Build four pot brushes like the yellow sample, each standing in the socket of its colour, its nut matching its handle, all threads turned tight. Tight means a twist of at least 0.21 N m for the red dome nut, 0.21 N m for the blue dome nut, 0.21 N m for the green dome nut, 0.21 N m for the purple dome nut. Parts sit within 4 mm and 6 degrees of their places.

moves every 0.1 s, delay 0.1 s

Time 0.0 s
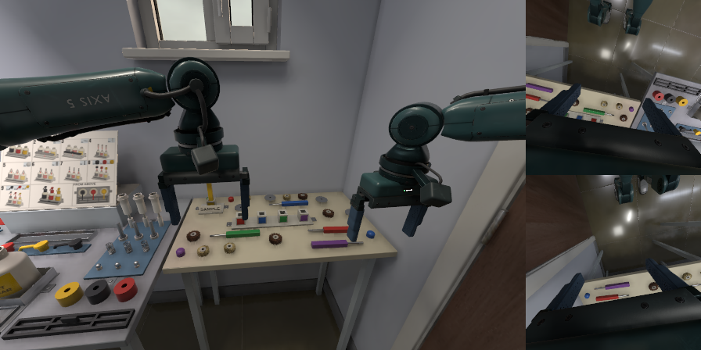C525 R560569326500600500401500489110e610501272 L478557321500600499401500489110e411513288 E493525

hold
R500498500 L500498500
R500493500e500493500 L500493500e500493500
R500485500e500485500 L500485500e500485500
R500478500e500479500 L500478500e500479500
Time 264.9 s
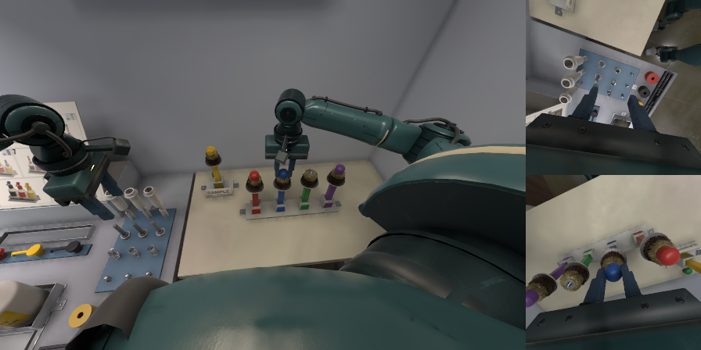C547 R516608349501600499401501513027e586562325 L416593311501600500518500402054e382524245 E469547

R500500500500559500500
R499500500500549500500
R499500500501537500500e500500500
R500500500501521500500
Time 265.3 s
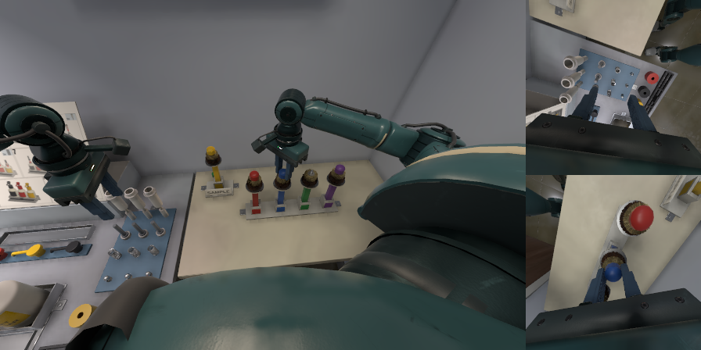C547 R516608348501600499438501578028e585564324 L416593311501600500518500402054e382524245 E469547

R500500500500508500500
hold
hold
R500500500500510501500
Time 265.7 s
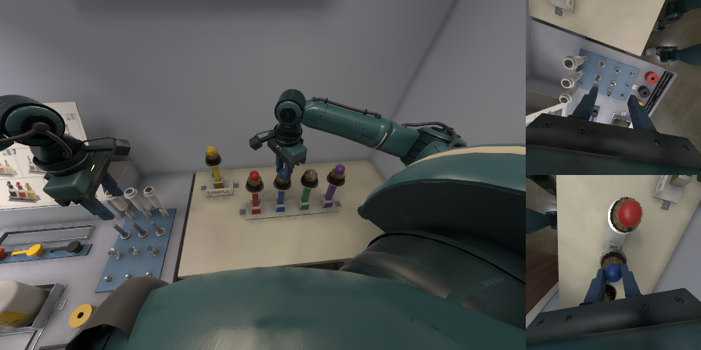C547 R516608348501600500448501585027e585564324 L416593311501600500518500402054e382524245 E469547

R500500500500519501500
R500500500500522500500
R500500500500521500500
R500500500500514500500
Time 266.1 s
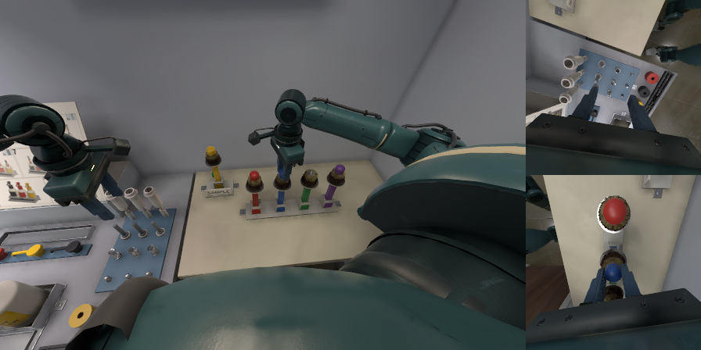C547 R516608348501600500470501596027e585565324 L416593311501600500518500402054e382524245 E469547

hold
R500500500500502500500
hold
R500500500500502500500
R500500500500506500500
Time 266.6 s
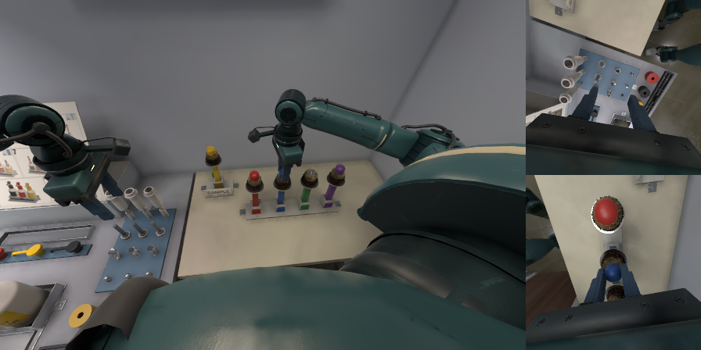C547 R516608348501600500478501598026e585565324 L416593311501600500518500402054e382524245 E469547

R500500500500510500500
R500500500500513500500
R500500500500513500500
R500500500500509500500
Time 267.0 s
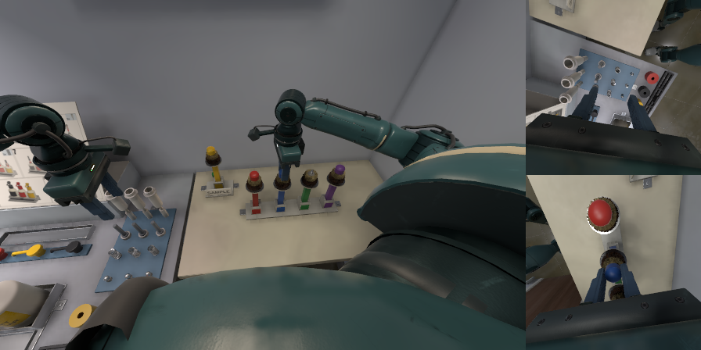C547 R516608348501600500489501599026e585565324 L416593311501600500518500402054e382524245 E469547

hold
hold
R501500500500501500515
hold
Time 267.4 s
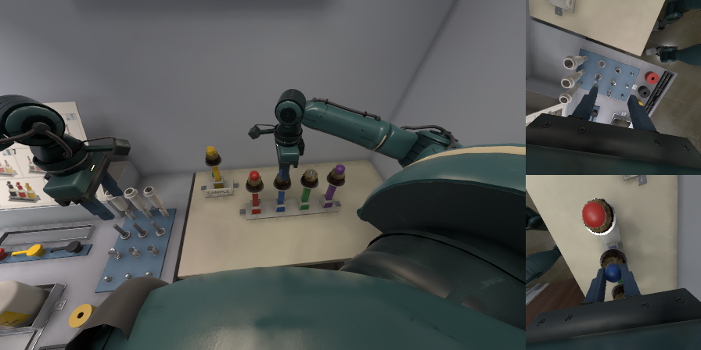C547 R516608348501600500496501600026e585566323 L416593311501600500518500402054e382524245 E469547

R500500500
R499500500500501500500
hold
hold
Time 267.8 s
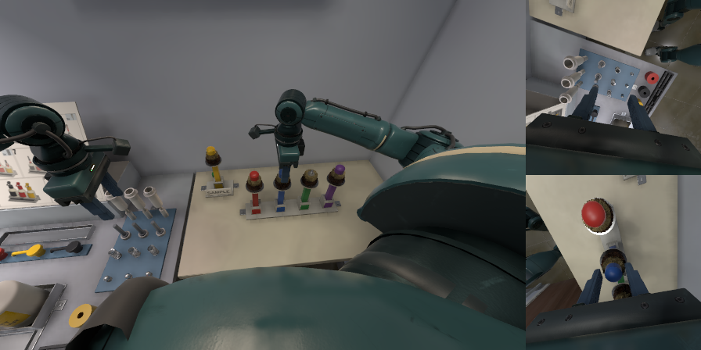C547 R516608348501600500497501600041e585566323 L416593311501600500518500402054e382524245 E469547

hold
R500496500
R500489500
R497477500500496500500
R493468501500491500500
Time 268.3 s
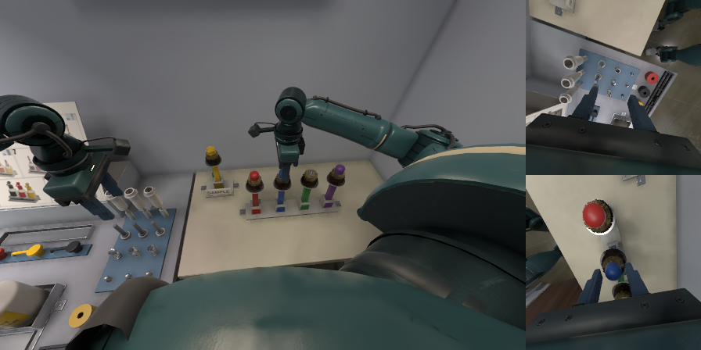C547 R516606348501600500497500600041e585565324 L416593311501600500518500402054e382524245 E469547

R483472501500482500500e483488514
R475482502500475500500e478484517
R468490502500470500500e474482518
R465495502500469500500e470484517
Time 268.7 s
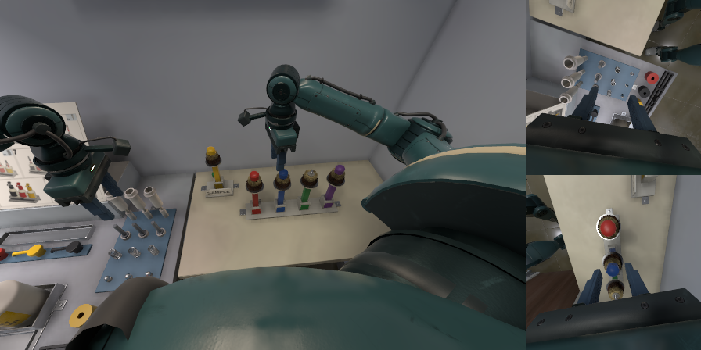C547 R509595349501600500473500596041e578561329 L416594311500600500518500402054e382524245 E469547

R462496502500467500500e468484516
R462496503500468500500e465490513
R461495503500474500500e463495510
R462496503500480500500
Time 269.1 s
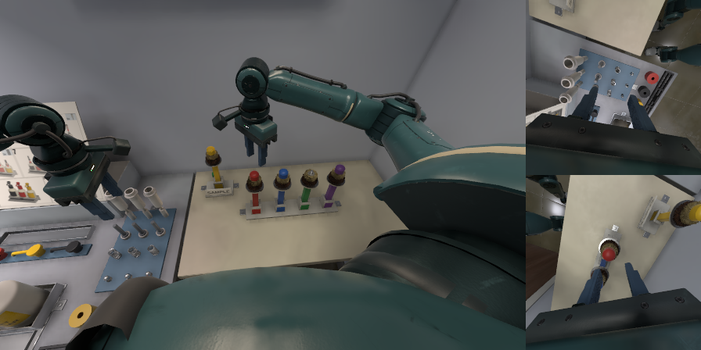C547 R493593350501600500432501573041e565554336 L416593311500600500518500402054e382524245 E469547

R473500502500489500500
R486504501
R495503501
R499502500500500501500
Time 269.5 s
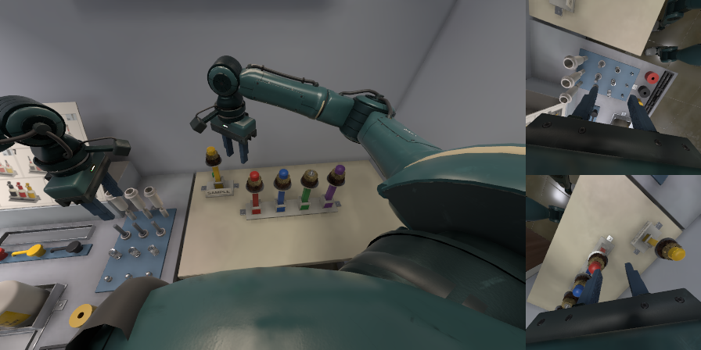C547 R482593351502600499419502559041e553554338 L416594311501600500518500402054e382524245 E469547

hold
hold
hold
B500500497
B501499488
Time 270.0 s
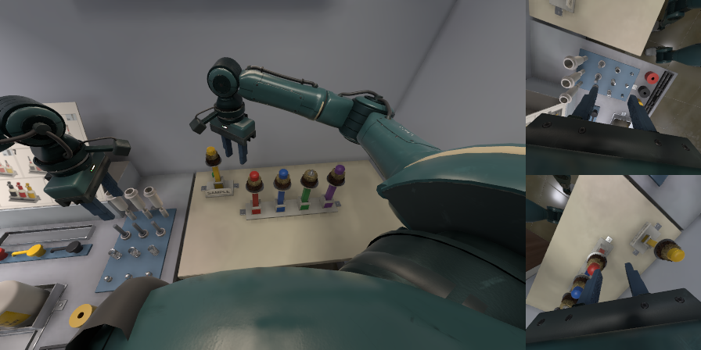C547 R481593351501600499419501559041e553555338 L416594311501600500518500402054e382524245 E469547

B503498475
B505497461
B506497449
B508496439
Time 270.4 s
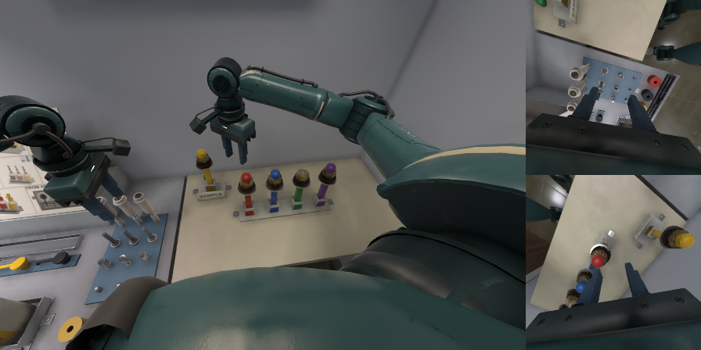C547 R485599355501600499420501559041e556560341 L419599315501600500518500402054e385530249 E469547

B509496432
B509495426
B509495424
B509494423
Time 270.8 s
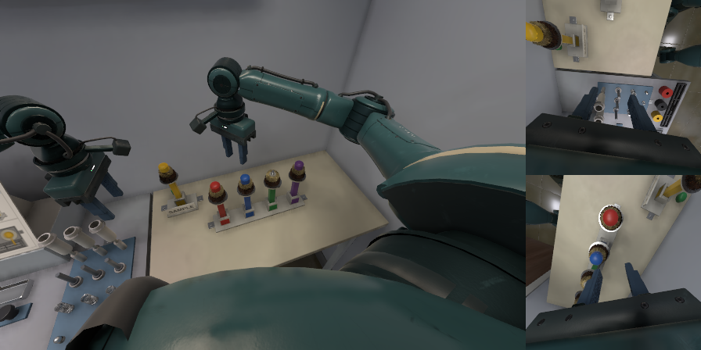C547 R480594355501600499421501561041e551555340 L413594316501600500516499401054e379524251 E469547

B509495426
B509495431
B508496437
B507496445
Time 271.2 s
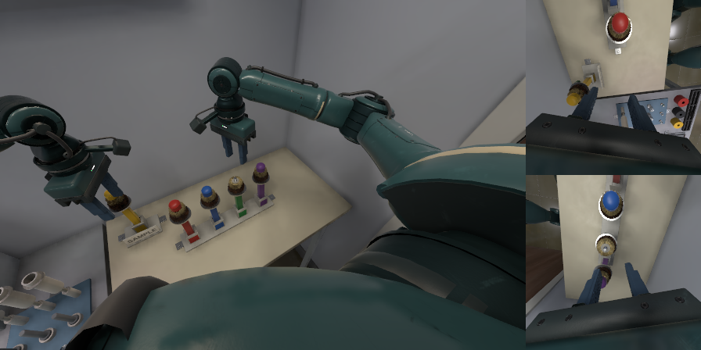C548 R484592351501600499420501560041e556553337 L418592311500600499517499402054e384523245 E469547

B505497457
B504498469
B502499483
hold
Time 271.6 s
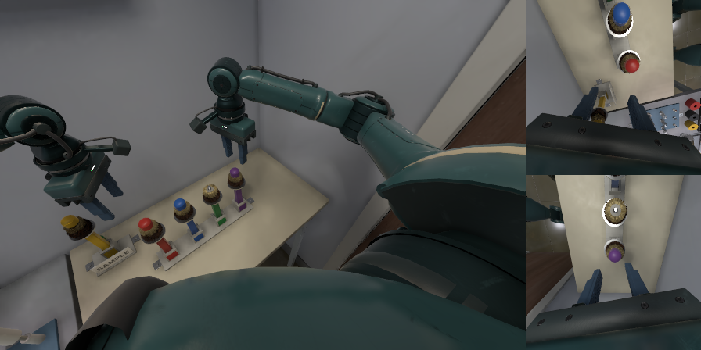C547 R484596356501600499419501559041e556558343 L418596316500600499518499402054e385527250 E469547

hold
R500500500
hold
hold
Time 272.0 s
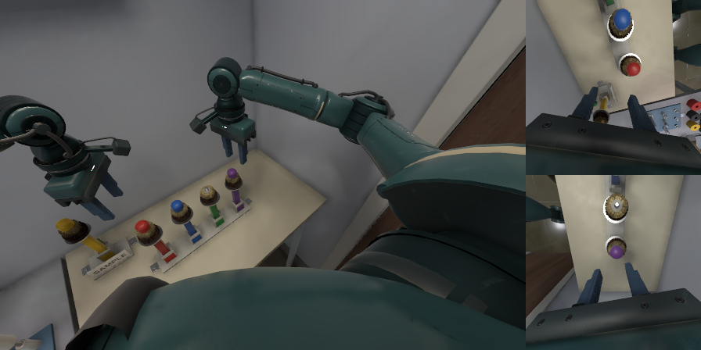C547 R483596356501600499419501558041e555558344 L418596316501600500519500402054e385527249 E469547

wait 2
E506502
E529505
E559510
E585513
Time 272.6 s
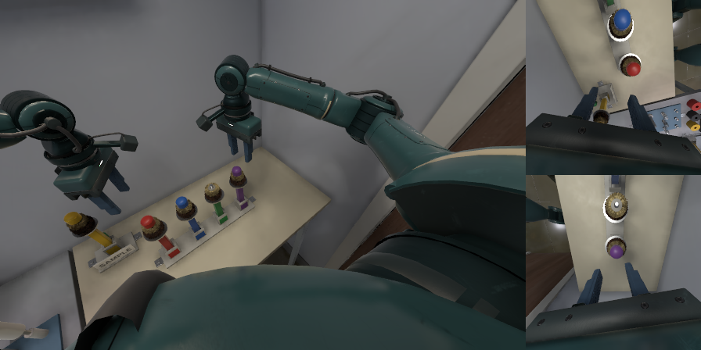C547 R485592352501600499420501560041e557553338 L419592313501600500517500402054e385523247 E472548

E591514
E573511
hold
hold
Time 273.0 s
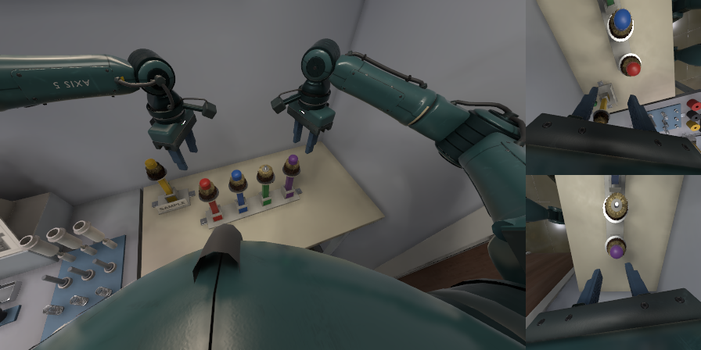C550 R528593353501600499446501584041e590554315 L452593339500600500482500402054e397524289 E492551

hold
hold
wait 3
R500499500 L500499500500500500487
R499498498 L497497500
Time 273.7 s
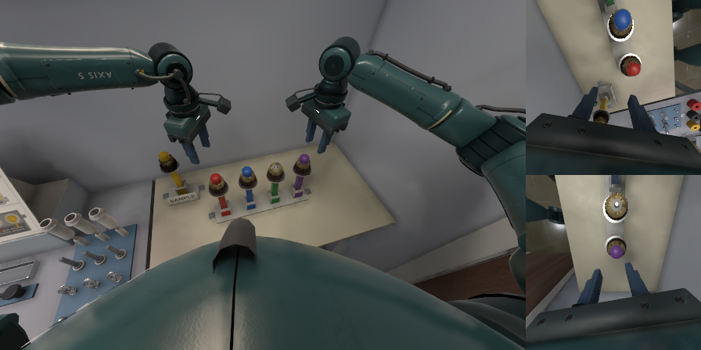C552 R536594347501600499452501587041e596555305 L460594338500600499475500403054e401525293 E494551

R497501490e505496498 L485497499
R495506481500499499500e507494497 L471499498500499499500
R492514472502491496500e507499496 L457503496499496497500
R491520467505483493500 L448506496499492495500
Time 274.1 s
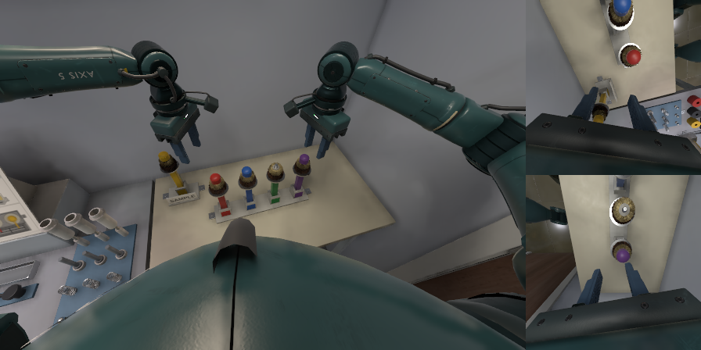C552 R535595342502600500450501586041e597554305 L451593338501600500476500403053e397525289 E494551

R492521470507477491500 L447507496498487492500
R493518474509474490500 L447506496498482488500
R493517476511472490500 L447504497499479486500
R493516476512472491500 L447505497501478486500
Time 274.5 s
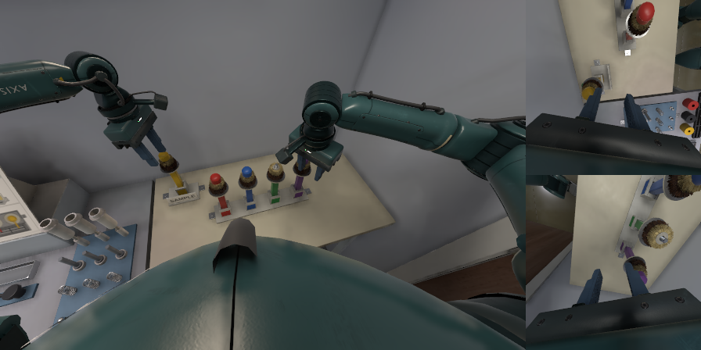C552 R531604330513598514423501564041e597556304 L429596336516599499498499400041e382530276 E494551

R492516476512472493500 L448508498502478486500
R491516478512473495500 L451513499502479486500e482511465
R490516478513472496500e500506498 L455519502503480487500e487510473
R490517477514472497500e501507496 L463524505504481488500
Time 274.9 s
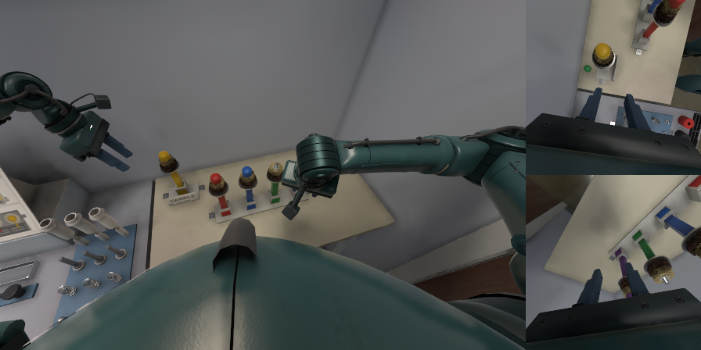C552 R528611320511592538404501528041e597559303 L407600336535593510529499404041e372535260 E494551

R490519477513475498500e501511495 L480534513505480489500
R491522478511479499500e500514494 L497542521506479489500
R493523485507486500500 L509547526507480489500
R496521492503494501500 L515547528508481490500
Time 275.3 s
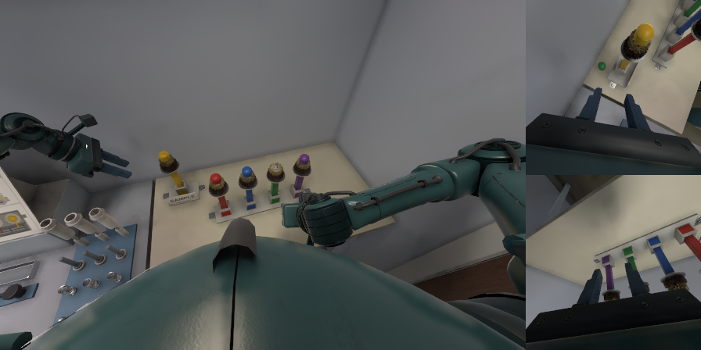C552 R524619310498583555400502493041e597564302 L400616342545585528556498417041e370541256 E494551

R498515497e501513494 L518545527507484492500
R499508499 L519540525506488495500
L518533520504494498500
L514524515502498499500
